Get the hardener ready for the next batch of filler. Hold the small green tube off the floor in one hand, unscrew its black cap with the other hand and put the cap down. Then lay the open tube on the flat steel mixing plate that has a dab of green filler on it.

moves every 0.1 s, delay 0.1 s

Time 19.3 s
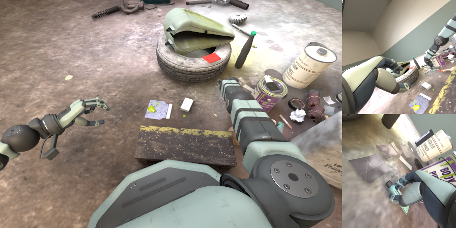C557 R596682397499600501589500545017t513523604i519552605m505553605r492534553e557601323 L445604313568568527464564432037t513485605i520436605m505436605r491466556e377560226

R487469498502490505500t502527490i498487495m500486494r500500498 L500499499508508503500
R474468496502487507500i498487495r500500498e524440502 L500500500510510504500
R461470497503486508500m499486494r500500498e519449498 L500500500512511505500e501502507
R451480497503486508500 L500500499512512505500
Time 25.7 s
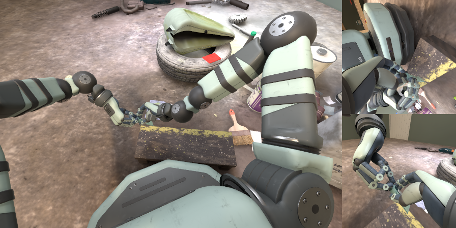C557 R469627324436572474463500593015t512524604i519551605m505553605r492536547e558544322 L465623321568568527477485596004t513470604i521450606m504456604r491466553e419546278

Ri499488496 Lt502485495i497512496m500503499r500500498
L500499499
Lt502483494r500500498
L500499499r500499498
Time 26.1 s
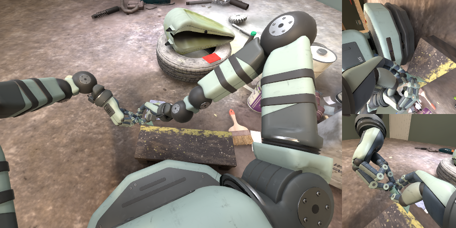C557 R469627324436572474463500593015t512524604i520551605m505553605r492536547e558544322 L465623321568568527477485596004t513470604i520450606m504457604r491466551e419546278

Li497513495m500503499r500499498
Lr500499498
Lt502482493m500504498r500499498
L500499499496495499500i497514495
L499499500488487496500t502481492i497515494
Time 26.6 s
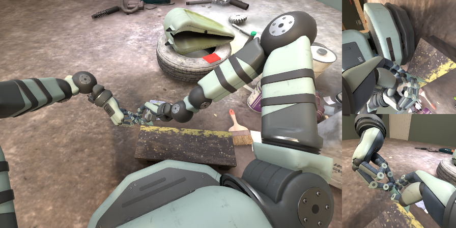C557 R469627324436572474463500593015t512524604i520551605m505553605r492536547e558544322 L465623321568568527477485596004t513470604i520450606m504457604r491465548e419546278

L499500500478478491500r500499499
L498500500469469487500
L498500500464464486500t505483494i498514495
L498500500463462485500t506482493i498514494m500505498
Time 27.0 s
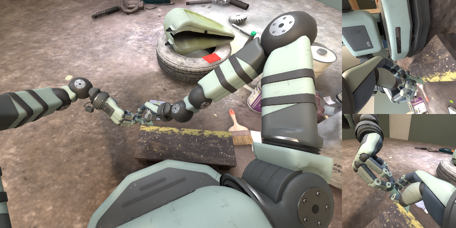C557 R469627324436572474463500593015t512524604i520551605m506553605r492536547e558543322 L465623321568569527450516585003t510469604i519450606m504456604r491464547e407556275

L498500499463462485500t507480492i498515494m500506498
Rt504526490m499484492 L498500499462462485500
L498500499470470488500
L499500499485485494500i496516493e487509486
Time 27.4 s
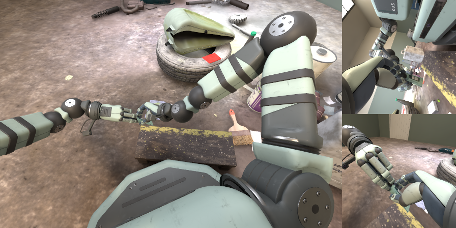C557 R469627324436572474463500593015t512524604i520551605m506553605r492536547e558544322 L464623321567569527426562526002t511469604i521450606m504457604r491463547e393567264

Lm501502498
L500499499500499500500
hold
hold
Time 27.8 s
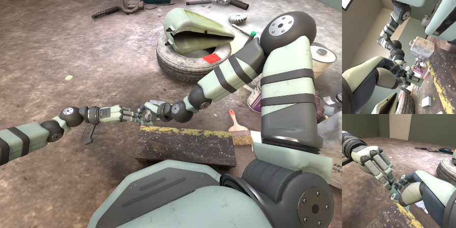C557 R469627324436572474463500593016t513523604i520551605m507552605r492536547e558544323 L464623321568569526428569507002t511468604i522450606m505458604r491463547e390569260

Rt503522492i498492497m498487493 L500499499493493497500t506483493i496515494m500501500
Rt502519494i499494497m498488494 L500500499484483494500t506485494i496514494m500500501
Rt502516495i499495498m498489495 L499500498474474490500t506486495i496514495m500499501
Rt502515496m498490496 L499500497467467487500t505487495i496514495
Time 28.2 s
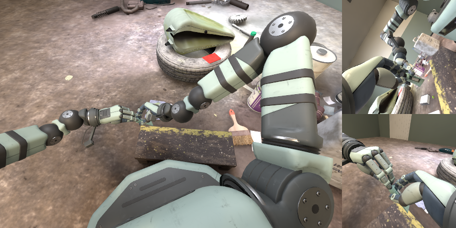C557 R469627324436573474463500593016t513523604i520551605m506552604r492536547e558544323 L464623321568569527431572491002t512468604i522449606m505458604r491463547e388570258

Rt502514496i499496499m498491496 L500500497464464486500t505488495i496513495m500499500
Rt502514496i500497499m499492496 L500500497464463486500t505489496
Rt502513497m500493497 L501499497464463486500i497513495m500499500
L501499497464464486500m500498501
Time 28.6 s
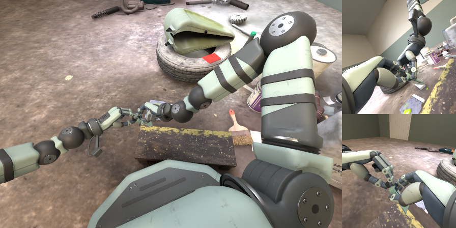C557 R469627324436572474463500593017t513522605i520551605m505552604r492536547e558544323 L464623321568569526464562430003t513468604i520448606m505458604r491463547e383570248

Rt501513497i499498499 L501499497467466487500
L502499497469469489500t503490496e506480508
L502498498472472490500t503490497
Rt501513497i500498500 L502498498474474490500
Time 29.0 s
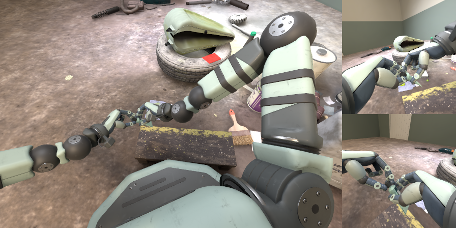C557 R469627324436573474463500593018t513521605i520551604m505552604r492536547e558544323 L464623320568569526515521404003t514468604i521448606m505457604r491463547e383564248

L502498499476476491500
L502498499476476491500
L501498499475475491500
L501498499474474491500e534468519
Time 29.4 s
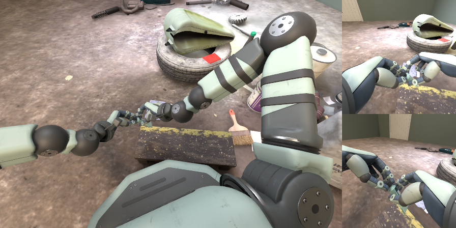C557 R469627324436572474463500593018t513521605i520551605m505552604r492536547e558544323 L464623319568568526549484414003t513468604i521448606m505457604r491463547e393549257

L501498499471471489500
L501498500467467487500
L501498500464464486500
L501498500463463486500
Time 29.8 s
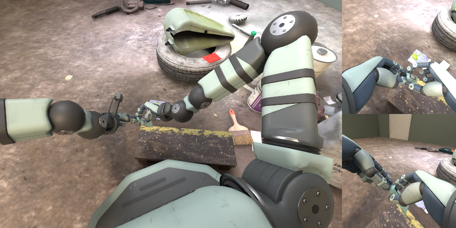C557 R469626324436572474463500593018t514521605i520551605m505552604r492536547e558543322 L464622319568568527571446455003t513468604i521448606m505457604r491463547e405537264

L501497500463463486500
L501497500464464486500
L500498501464464486500
L500498501464464485500
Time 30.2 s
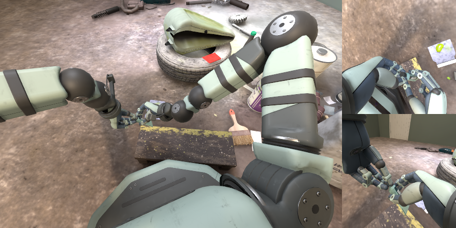C557 R469626324436572474463500593018t514521605i520551605m505552604r492536547e558543322 L464621320568569527563427528003t513468604i521448606m505457604r491463547e411538269

L500498500464464485500
L499498500464464485500
L498499501464465486500
L498499501464464486500
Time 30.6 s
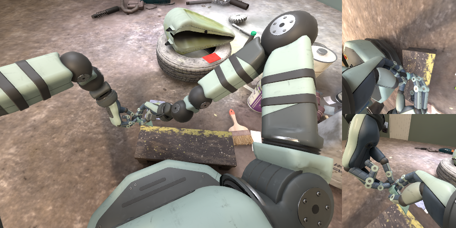C557 R469626324436572474463500593018t514521605i520552605m505552604r492536547e558543322 L464621320568569527517450585004t514469604i521448606m505457604r491463547e412548275

Rm499494498 L498499500464464486500
L497499500465464485500
L497499500474473489500
L498500499487487495500
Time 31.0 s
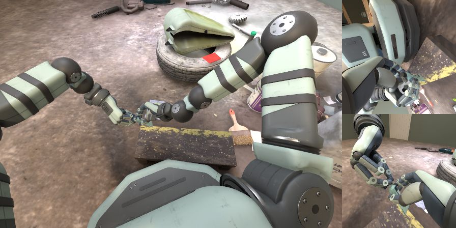C557 R469627324436573474463500593018t514522605i520552605m505552605r492536547e558543322 L464621321568569527463501593004t514469605i521448606m505457604r491463547e406564275

hold
hold
hold
Rt499512497
hold
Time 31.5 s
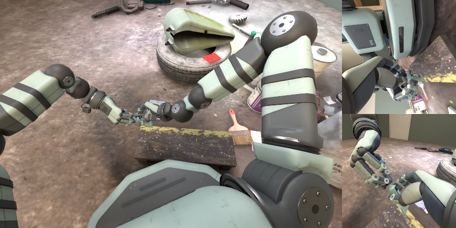C557 R469627324436572474463500593018t514522605i520552605m505552605r492536547e558543322 L463621321568569527453513587004t514469605i521448606m505457604r491463547e403569274

L501499500
hold
hold
R501500500 L499499499
R505507504502498499500 L493492496500501501500
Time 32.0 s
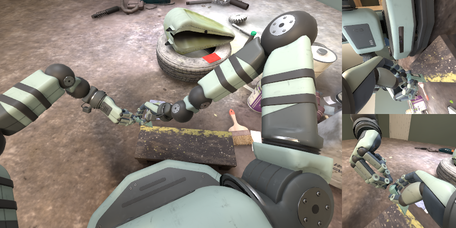C557 R469627324436572474463500593018t513522605i520552605m505552605r492536547e558543322 L463621321568569527453513587004t514469605i521448606m505457604r491463547e403569274

R509514509504495498500 L486488493500503503500
R508518515506491496500 L483497489500505507500
R505520518508488493500 L484512486500508510500
R503520519509487492500 L487525486500510512500
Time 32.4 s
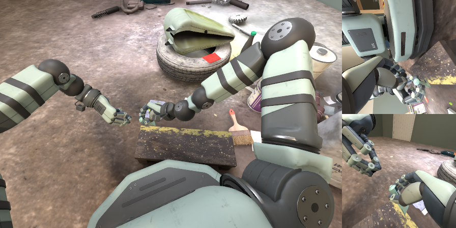C557 R471632327440576474456497590018t513522605i520552605m505552605r492536547e561547324 L459619318565572524456511589004t514469605i521448606m505457604r491463547e403564273

R503519519510487492500 L489531487500510512500
R504520520510486492500 L490533488500509513500
R505520521509486493500 L489532488500509513500
R505520521509487493500 L488531489500510513500
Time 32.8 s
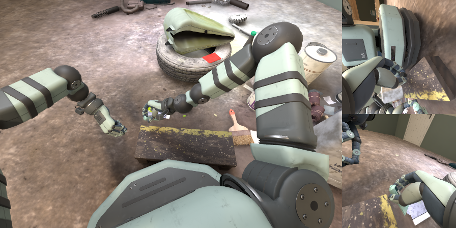C557 R473641336455585475439491579018t513522605i520552605m505552605r492536547e557550325 L453631313555582515467504594004t514469605i521448606m505457604r491463547e408561276

R506520521510487492500 L488530490500510512500t502490496i497512496
R505519522510486492500 L488529491500510512500
R506519523510486492500 L487529492500510513500
R507519523510487493500 L486528492500509513500
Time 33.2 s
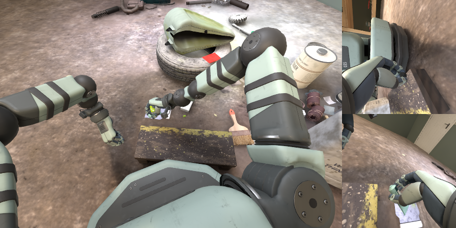C557 R476650345469593479424489564018t513522605i520552605m505552605r492536547e551554327 L448644308541591508481500598004t513469604i520448606m505457604r491463547e414562280

R507520523509487493500 L486526493500509512500
R507520524509487492500 L486525494499510512500
R507519525510487492500 L485524495500510513500
R508518526510487493500 L485523495500509513500
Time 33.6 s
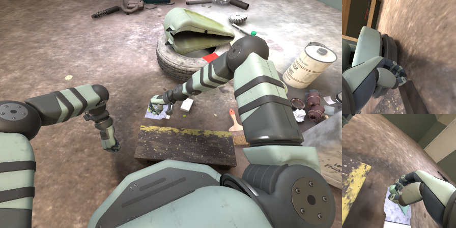C557 R479659355483598487412490546018t513522605i520552605m505552605r492536547e545559328 L441656305525597503495498600004t513469604i520448606m505457604r491463547e422565284

R508520525510486492500 L485524496500509512500
R506524521510486492500 L489529498500509511500
R504526516509487493500 L492534499500508510500
R503526509507490494500 L497532499500506508500
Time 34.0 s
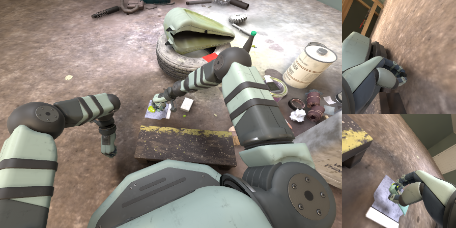C557 R482668366495600499404495526018t513522605i520552605m505552605r492536547e539567329 L434667304508600500508499600004t513469604i520448606m505457604r491463547e431572287

R501521503506493495500 L499524499500504505500
R500512500504496498500 L500513500
Rt498512497i499496499
L500500500501500500500
